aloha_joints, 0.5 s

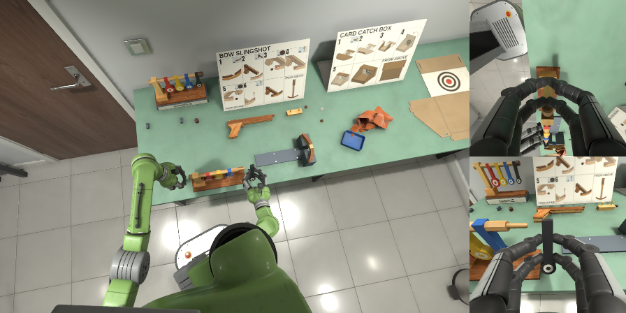R joints 85 -52 28 107 88 -80 27, 311 -388 958, 87 -25 -43, -29 -96 -4, 10, tips 18 -13 146, 18 13 146, -18 13 146, -18 -13 146. L joints -33 -10 69 49 60 -128 -114, 424 -103 1002, -8 -24 -97, 96 -30 0, 0, tips 19 6 146, 18 -7 146, -18 -8 146, -18 5 146. Torso joints 828. Base. Camera 133 -204 2052, 25 -13 -96, -46 -89 0
[-0.584, -0.183, 1.199, 0.851, 1.055, -2.236, -1.994, 0.00, 0.019, 0.006, 0.146, 0.018, -0.007, 0.146, -0.018, -0.008, 0.146, -0.018, 0.005, 0.146, 1.475, -0.910, 0.487, 1.859, 1.540, -1.392, 0.473, 0.08, 0.018, -0.013, 0.146, 0.018, 0.013, 0.146, -0.018, 0.013, 0.146, -0.018, -0.013, 0.146, 0.828, 0.000, 0.000, 0.000]

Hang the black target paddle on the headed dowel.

[-0.602, -0.165, 1.187, 0.840, 1.044, -2.223, -1.986, 0.00, 0.019, 0.003, 0.145, 0.018, -0.003, 0.144, -0.018, -0.005, 0.144, -0.018, 0.001, 0.145, 1.391, -0.961, 0.467, 1.899, 1.512, -1.281, 0.441, 0.00, 0.018, 0.004, 0.138, 0.018, -0.012, 0.134, -0.018, -0.013, 0.133, -0.018, 0.013, 0.133, 0.828, 0.000, 0.000, 0.000]
